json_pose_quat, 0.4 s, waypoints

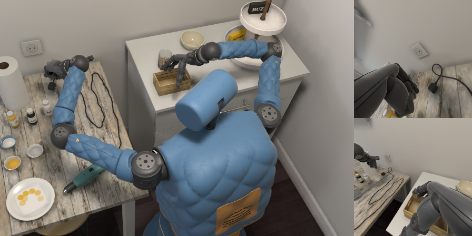R 491 -47 229, -12 54 -83, 99 1 -14, 96, tips 17 -13 122, 29 106 123, 6 107 125, -18 107 121. L 744 371 147, 14 19 -97, -82 -54 -22, 0, tips 23 -44 80, 23 -47 124, 6 -44 75, -13 -40 67. Camera -431 556 1422, 48 -35 -80, -48 -87 9
{"right": {"position": [0.491, -0.047, 0.229], "rotation": [0.246, -0.689, -0.666, -0.148], "gripper": 0.096, "thumb": [0.017, -0.013, 0.122], "index": [0.029, 0.106, 0.123], "middle": [0.006, 0.107, 0.125], "ring": [-0.018, 0.107, 0.121]}, "left": {"position": [0.744, 0.371, 0.147], "rotation": [0.119, -0.876, 0.467, -0.014], "gripper": 0.000, "thumb": [0.023, -0.044, 0.080], "index": [0.023, -0.047, 0.124], "middle": [0.006, -0.044, 0.075], "ring": [-0.013, -0.040, 0.067]}}

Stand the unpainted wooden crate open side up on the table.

{"right": {"position": [0.525, -0.132, 0.225], "rotation": [0.231, -0.712, -0.650, -0.133], "middle": [0.006, 0.107, 0.124]}, "left": {"position": [0.811, 0.384, 0.114], "rotation": [0.131, -0.937, 0.323, 0.012], "thumb": [0.023, -0.044, 0.081], "index": [0.024, -0.047, 0.124]}}
